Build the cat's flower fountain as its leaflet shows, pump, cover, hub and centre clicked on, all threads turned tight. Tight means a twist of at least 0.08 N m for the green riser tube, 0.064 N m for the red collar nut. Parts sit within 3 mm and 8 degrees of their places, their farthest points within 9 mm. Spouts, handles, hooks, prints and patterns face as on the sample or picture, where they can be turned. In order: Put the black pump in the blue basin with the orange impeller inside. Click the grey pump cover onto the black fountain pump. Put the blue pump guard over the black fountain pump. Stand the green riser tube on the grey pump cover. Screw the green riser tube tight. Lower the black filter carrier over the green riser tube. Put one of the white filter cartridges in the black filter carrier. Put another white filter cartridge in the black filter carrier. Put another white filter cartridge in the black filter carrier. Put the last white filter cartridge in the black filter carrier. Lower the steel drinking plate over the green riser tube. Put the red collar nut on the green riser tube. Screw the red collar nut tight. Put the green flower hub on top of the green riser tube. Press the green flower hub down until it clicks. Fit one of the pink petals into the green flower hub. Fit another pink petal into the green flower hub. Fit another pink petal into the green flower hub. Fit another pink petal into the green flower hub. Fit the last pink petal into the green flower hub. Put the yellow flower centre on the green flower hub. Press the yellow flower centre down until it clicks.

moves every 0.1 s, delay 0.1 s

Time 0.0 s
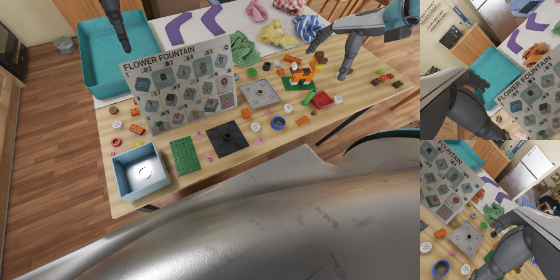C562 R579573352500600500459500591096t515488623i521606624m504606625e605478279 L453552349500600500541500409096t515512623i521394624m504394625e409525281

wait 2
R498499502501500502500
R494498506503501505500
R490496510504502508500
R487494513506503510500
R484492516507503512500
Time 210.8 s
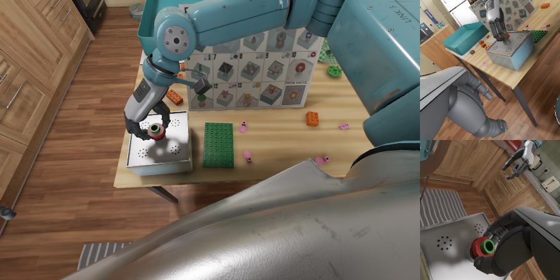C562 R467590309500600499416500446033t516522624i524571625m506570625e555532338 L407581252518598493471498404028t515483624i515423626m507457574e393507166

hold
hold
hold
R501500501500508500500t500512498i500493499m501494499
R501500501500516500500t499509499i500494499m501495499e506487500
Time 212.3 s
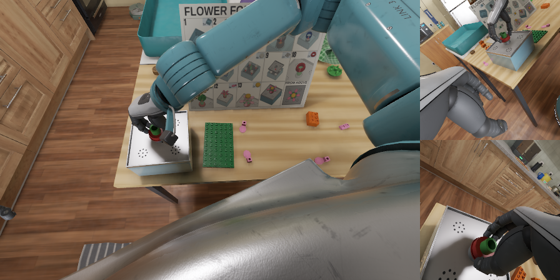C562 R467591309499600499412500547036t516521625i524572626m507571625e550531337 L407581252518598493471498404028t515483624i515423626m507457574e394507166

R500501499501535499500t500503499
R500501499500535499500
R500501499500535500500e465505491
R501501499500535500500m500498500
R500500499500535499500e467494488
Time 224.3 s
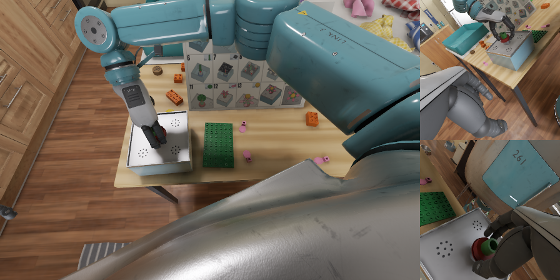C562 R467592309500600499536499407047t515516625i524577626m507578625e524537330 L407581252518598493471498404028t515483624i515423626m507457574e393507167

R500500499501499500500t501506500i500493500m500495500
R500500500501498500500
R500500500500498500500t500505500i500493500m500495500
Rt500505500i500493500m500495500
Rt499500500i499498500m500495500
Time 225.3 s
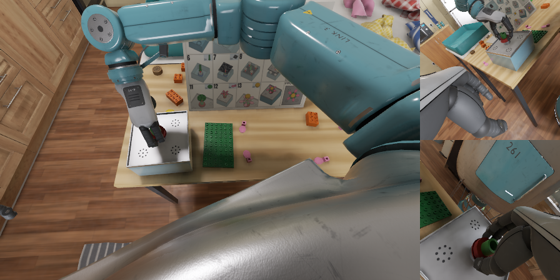C562 R467592309500600500514500401034t515521624i524569626m506571625e529537332 L407581252518598493471498404028t515483624i515423626m507457574e393507167

R500500501500536500500
R500500501500537500500e534497510
R500500501500537500500
R500500501500538501500
R500501501500538501500e530486505
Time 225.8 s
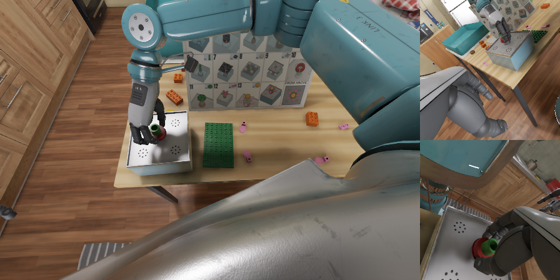C562 R467592309501600500450500413034t515521624i524570626m506571625e546535337 L407581252518598493471498404028t515483624i515423626m507457574e393507167

R500500501500537500500
R500500502500536500500
R500501502500535500500
R500501501500532500500
R500501501501529500500
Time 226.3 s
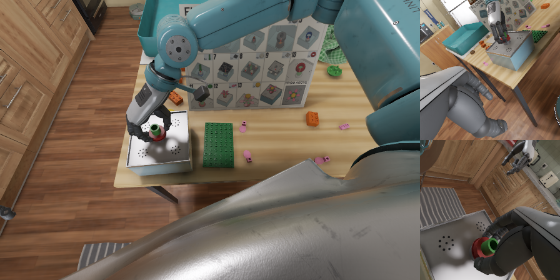C562 R467592309501600500408500460034t515521624i524570626m506571625e554523337 L407581252518598493471498404028t515483624i515423626m507457574e393507166

R500501501501527500500e498477496
R501501501500527500500
R501501501500529500500
R501501501500533500500
R500501501500536500500
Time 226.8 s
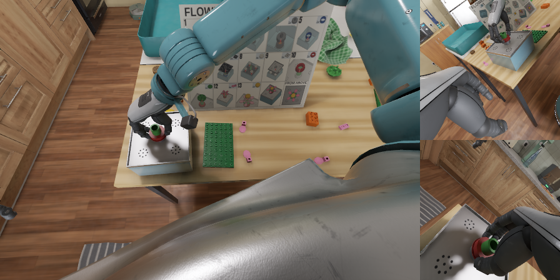C562 R467592309500600500401500511034t515521624i524570626m506571625e553520337 L407581252518598493471498404028t515483624i515423626m507457574e393507167

R500500501500537500500
R501500501500537500500e474507497
R501501501500538500500
R501501501500538500500
R501501500500537499500e465504492
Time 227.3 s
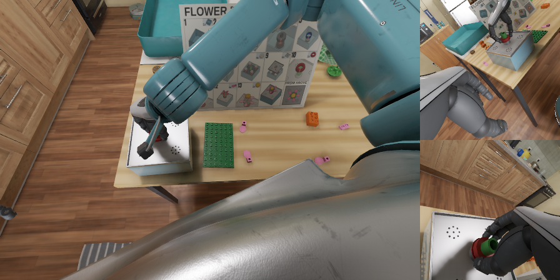C562 R467592309499600499430500571034t516521624i525570626m506571625e541525336 L407581252518598493471498404028t515483624i515423626m507457574e394507167

R501500500500537499500
R501501500500537499500
R501501500500537500500
R501501500501537500500t499504500m501498500e468501486
R501501500501537499500e468488483
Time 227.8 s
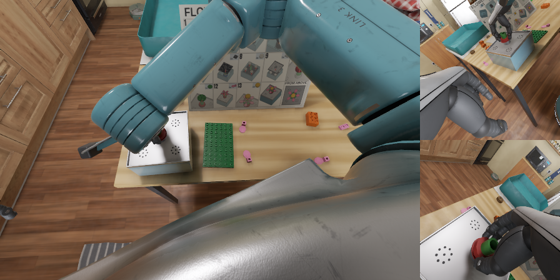C562 R467592309499600500489500599034t516521625i525570626m506571625e524528330 L407581252518598493471498404028t515483624i515423626m507457574e393507166

R500500500500536499500e475499486
R501500500500531500500e485517492
R501501500500524500500
R501501500500514500500
hold
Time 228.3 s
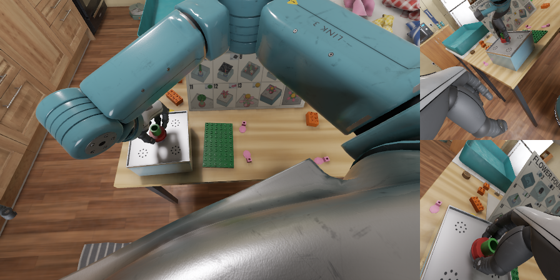C562 R467592309500600500538500593034t515520625i525569626m507571625e516531325 L407581252518598493471498404028t515483624i515423626m507457574e393507167

hold
R500501500500500500500t500503499i499496499m500499500
R500501500500502500500t500501500i500499500m500499500
Rt500499500i500501500m500501500
R500500500500498500500t500499500i500502500m500502500
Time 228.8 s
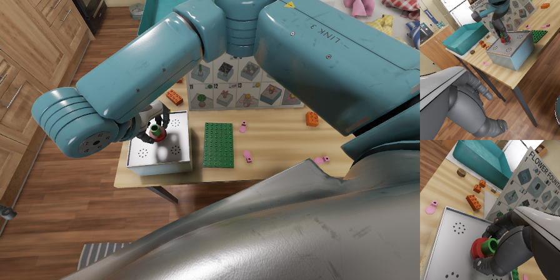C562 R467592309500600500541500591036t515519625i525570626m507571626e515532325 L407581252518598493471498404028t515483624i515423626m507457574e393507167

R500500500500486500500t500498500i500502500m500503500
R500500500500472500500t500497500i500503500m500503500e512482507
R500500500500458500500t500495500i500507500m500505500e522471511
R500500500500448500500i499507500
R500500499499444500500t500499500i499505499
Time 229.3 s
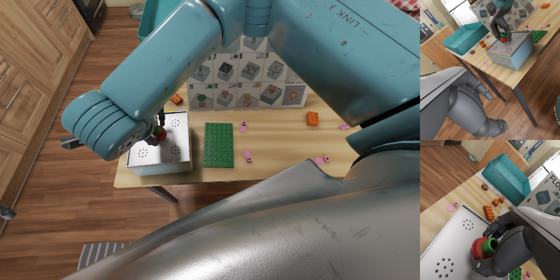C562 R467592309500600500485500599047t515515625i525577626m507576626e524523329 L407581252518598493471499404028t515483624i515423626m507457574e393507167

R501500500499444500500i499501499
R500499501500444500500
R500500500500444501500m499500500e552494512
R500500500499445501500
R500500500499448500500
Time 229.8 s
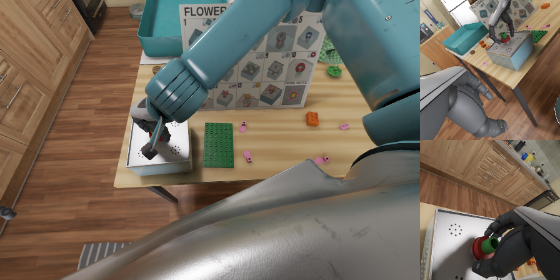C562 R467592309501600500408501539047t515515625i524578625m506577626e548519336 L407581252518598493471498404028t515483624i515423626m507457574e393507166

R499499501499456500500e517482498
R499499501499465501500
R499499501500470501500
R499499502500472500500e499500500
R498499502500472500500e504525506
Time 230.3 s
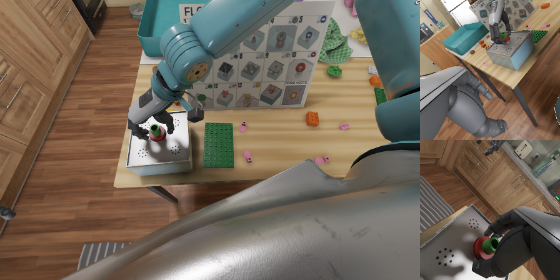C562 R467592309501600500403501475047t515515625i524578625m506577626e552513335 L407581252518598493471498404028t515483624i515423626m507457574e394507166

R499500500500470500500e506543509
R500501499500462500500e499555507
R501501499500455500500
R501500500500449500500
R500500500500445500500
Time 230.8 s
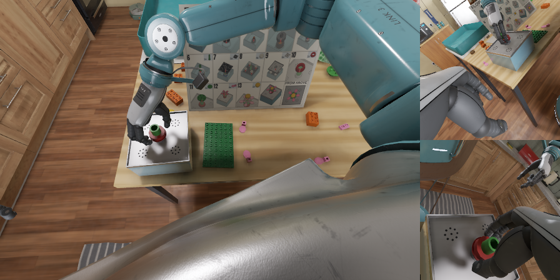C562 R467592309501600500444501417047t515515625i524578625m506577626e548535337 L407581252518598493471498404028t515483624i515423626m507457574e393507166

R500500499500443500500
R500500499500444500500e449504485
R499500499501451500500
R500501500501461500500e464492486
R500501500501477500500
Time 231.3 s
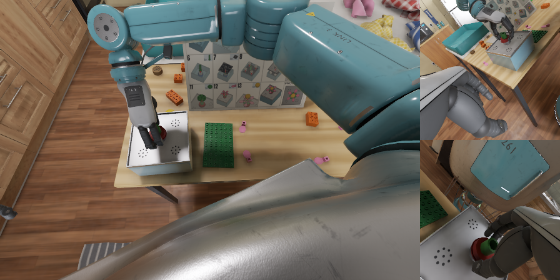C562 R467593309500600499531499405047t515515625i524578625m506577626e525538331 L407581252518598493471498404028t515483624i515423626m507457574e393507167

R500500501501491500500
hold
hold
R500500500501499500500t500503500i500498500m500497500
R500500500501498500500t500506500i500495500m500495500
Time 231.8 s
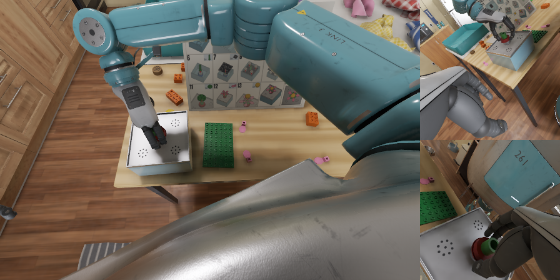C562 R467592309500600500539500408046t515516625i524577625m506577626e523537330 L407581252518598493471498404028t515483624i515423626m507457574e393507167

R500500500500498500500m500495500
Rt500506500i500495500m500495500
Rt500506499i500495500m500495500
R500500500500501499500t500500499i500495500m500494500
R500500500500509499500t500504499i500499500m500499499
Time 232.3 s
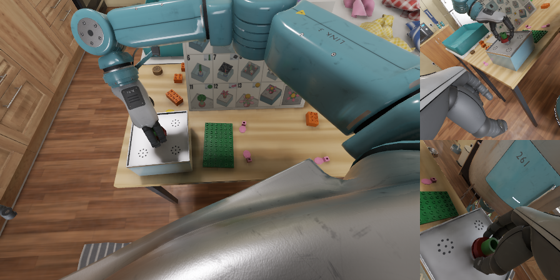C562 R467592309500600500540500408035t515520625i524571626m506571626e523537329 L407581252518598493471498404028t515483624i515423626m507457574e393507167

R500500500500519500500t500506499m500499499
R500500501500529501500e526500512
R500500501500535500500
R500500501500537500500m500498499
R500500500500537500500e534496510
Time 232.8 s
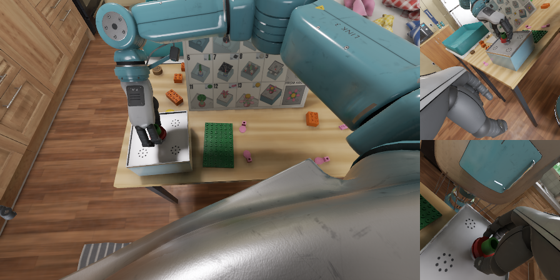C562 R467592309501600500490500401035t515522624i524572626m506572626e535537335 L407581252518598493471498404028t515483624i515423626m507457574e393507166

R500500500500538500500
R500500500500538500500
R500500500500538501500e531487505
R500500500500538501500
R500500501500537500500
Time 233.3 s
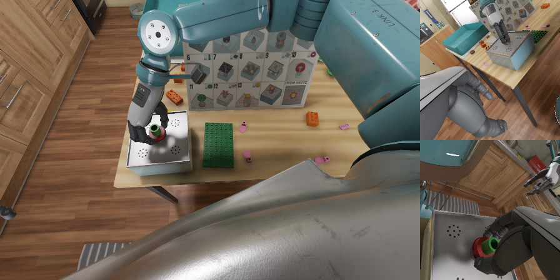C562 R467592309500600501429501430035t515522624i524572626m506572625e551531338 L407581252518598493471498404028t515483624i515423626m507457574e393507166

R499500501499535500500e513474499
R499500501499532500500
R500500500500529500500
R500500500500527500500
R500500500500527500500
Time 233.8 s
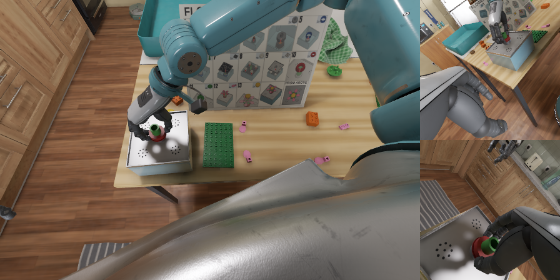C562 R467592309500600500402500479035t515522625i524572626m506572625e554518336 L407581252518598493471498404028t515483624i515423626m507457574e394507166

R500501500500530500500
R500501500500534500500t501504499i499497499
R500500501499537500500
R499500501500538500500
R499500500500539500500e473507498
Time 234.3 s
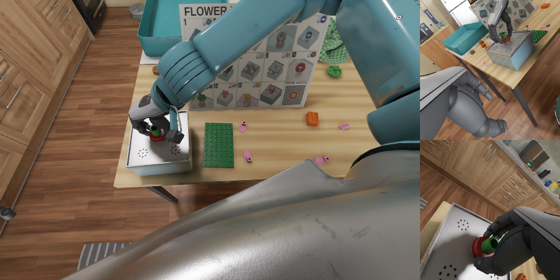C562 R467592309501600500408501539035t516522624i524572625m506572625e550524337 L407581252518598493471498404028t515483624i515423626m507457574e393507166

R500500500500539500500
R500500500500538500500
R500500500500538500500e465505492
R500500501500538500500
R500500500501538500500
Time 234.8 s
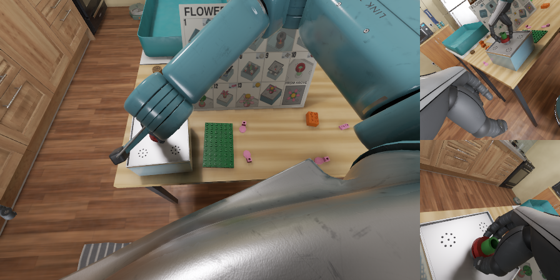C562 R467593309500600499454501589035t516521624i523572625m506571625e533527334 L407581252518598493471498404028t515483624i515423626m507457574e393507166

R500500500501538500500e467506487
R500500500500538499500e469493485
R500500500500538500500e471493484
R500500500500537500500e478511488
R500500501500532500500t499504500i500498500
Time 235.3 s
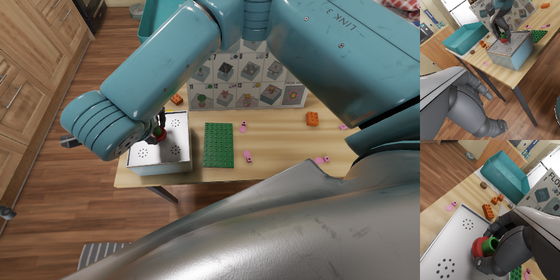C562 R467593309499600500521500598035t516521624i523572625m506571625e518529327 L407581252518598493471498404028t515483624i515423626m507457574e393507167

R501500501500525500500
R501500500500514500500
R500500500
hold
hold
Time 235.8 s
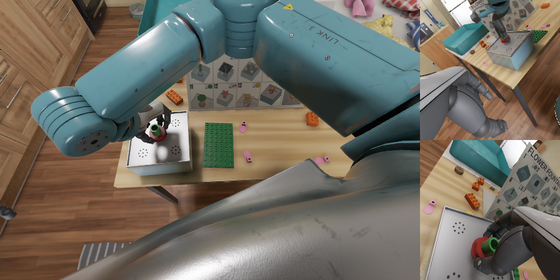C562 R467593309499600499544501590035t515521625i524571625m506571625e515532325 L407581252518598493471498404028t515483624i515423626m507457574e393507167

R500500500501501500500t500502500i500499500m500499500
R500500500500502500500t500500499i501500500m500499500
R500500500500502500500t500499500i500501500m500501500
R501500500500499500500t500498500i500502500m500502500
R500500500500487500500t500498500i499503500m500503500
R500500500500473500500t500497500i500503500m500503500e513487508
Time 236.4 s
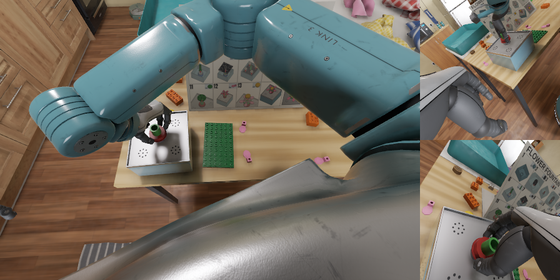C562 R467593309499600500543500590039t515519625i524573625m506572625e516532325 L407581252518598493471498404028t515483624i515423626m507457574e393507167

R500500500500459500500t500496500i500504500m500504500e519473510
R500500500500450500500t500498500
R500500500500446500500
R500500500500445500500m500501500
R501499500500444500500
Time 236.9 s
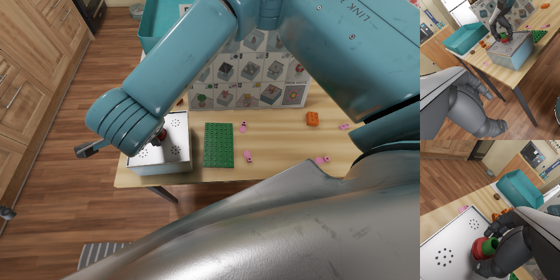C562 R467593309500600500463500593046t515516625i524577625m506577625e531523333 L407581252518598493471498404028t515483624i515423626m507457574e393507166

R501499500500444500500e551493512
R500500500499445500500
R500500500499446500500e537488503
R500500501499453500500
R499500501499462500500
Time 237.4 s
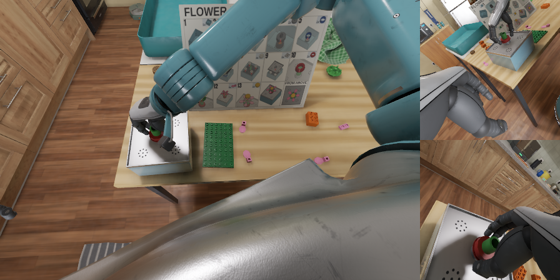C562 R467593309501600500402501519046t515516625i524577625m506577625e552517336 L407581252518598493471498404028t515483624i515423626m507457574e393507166

R499500501499467500500
R498499501500470501500
R498499502500472501500e501512503
R499500500500470501500e507542509
R501500500500465500500e504554509
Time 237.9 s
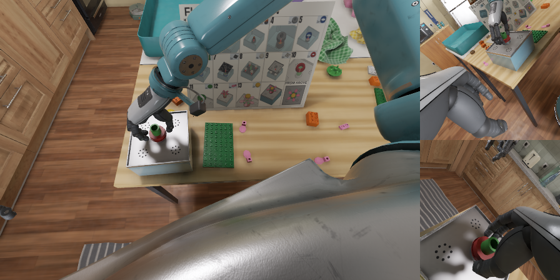C562 R467593309501600500407501463046t515516625i524577625m506577625e553520337 L407581252518598493471498404028t515483624i515423626m507457574e393507167

R501500500500459500500
R500500500500452500500
R499500499500447500500e463520495
R500500499500444500500
R500500499500446500500e453506487
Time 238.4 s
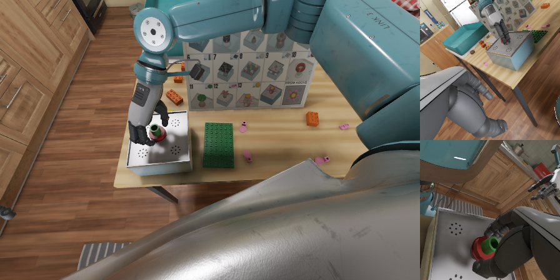C562 R467592309500600500464500407046t515516625i524577625m506577625e540536336 L407581252518598493471498404028t515483624i515423626m507457574e394507166

R500500500500455500500
R500501500501467500500
R501501500501482500500
hold
hold
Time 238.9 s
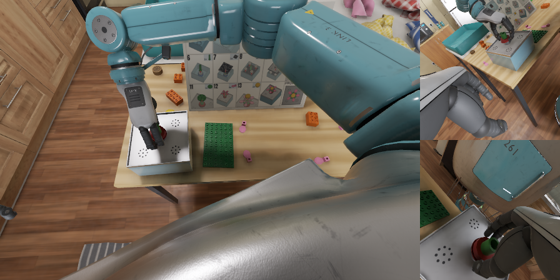C562 R467593309500600499523499403046t515516625i524577625m506577625e527538331 L407581252518598493471498404028t515483624i515423626m507457574e393507167

hold
R499500500501499500500t500505500i500496500m500496500
R500500500501497500500t500506500i500495500m500495500
R500500500i500495500m500495500
Rt500505500i500495500m500495500
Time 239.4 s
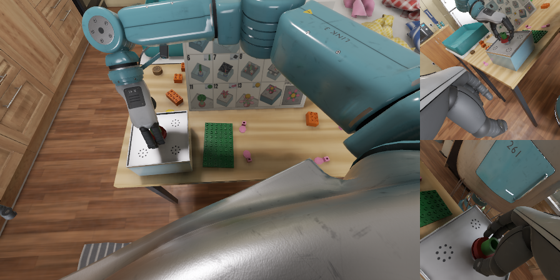C562 R467593309500600501526501403037t515520625i524573625m506573625e526537331 L407581252518598493471498404028t515483624i515423626m507457574e393507167

Rt501500500i500495500m500495500
R500500500500502500500t500501500i500499500m500499500
R500500500500509500500t500504499i500499499m500499499
R500501501500518500500e515498507
R500501501499527500500t500506499i499497499m500498499
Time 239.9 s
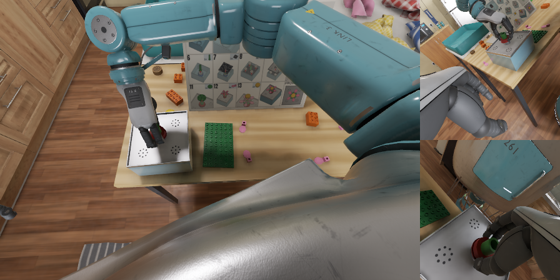C562 R467593309500600501513501401035t515521625i524572625m506572625e529537332 L407581252518598493471498404028t515483624i515423626m507457574e393507166

R500500501500533500500i499497500
R500500500500536500500m500497500e532496509
R500500500500536500500
R500500501499536500500
R500500501500536500500e529488505
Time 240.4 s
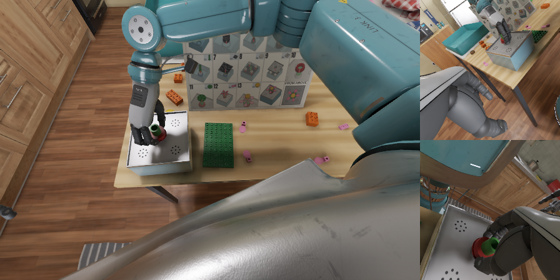C562 R467593309501600500452500412035t515522624i524572626m506571626e545535337 L407581252518598493471498404028t515483624i515423626m507457574e393507167

R500500501500536500500
R500500501500536500500
R500500501500534501500e514474499
R500501501500531500500
R500501501500528500500
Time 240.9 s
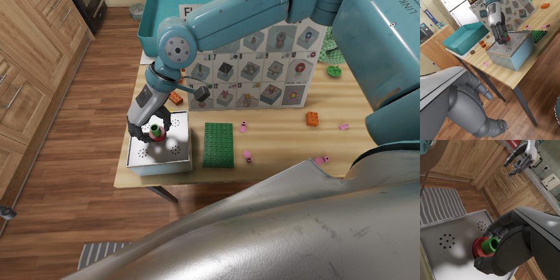C562 R467593309500600500410500457035t515522624i524572626m506572626e554524337 L407581252518598493471498404028t515483624i515423626m507457574e393507167

R500501500500527500500
R500501500500526499500
R500501500500528499500
R500501501500531500500
R500501501500534500500
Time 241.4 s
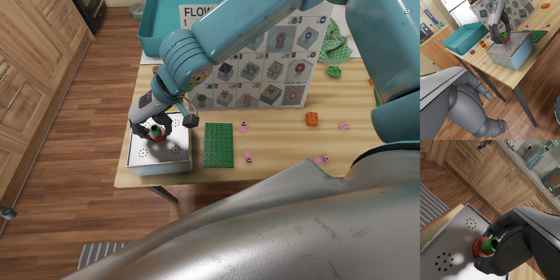C562 R467593309501600500400501506035t515522624i524572626m506571626e553520337 L407581252518598493471498404028t515483624i515423626m507457574e393507167

R500501501500536500500
R500501501500537500500e480510500
R500500501500537500500
R500500500500537500500
R500501500500537500500e466505493
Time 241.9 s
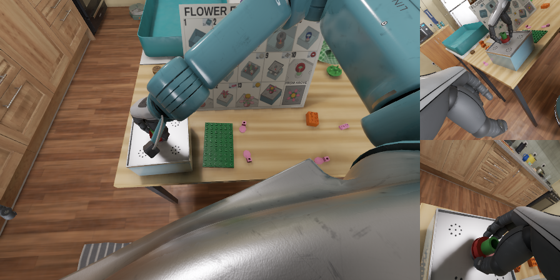C562 R467593309500600499425500566035t515521624i524571626m506571626e543525336 L407581252518598493471498404028t515483624i515423626m507457574e393507167

R501501500500537500500
R500500500500536500500
R500501500500536499500e467508489
R500501500500536499500
R501501500500536500500e470498485
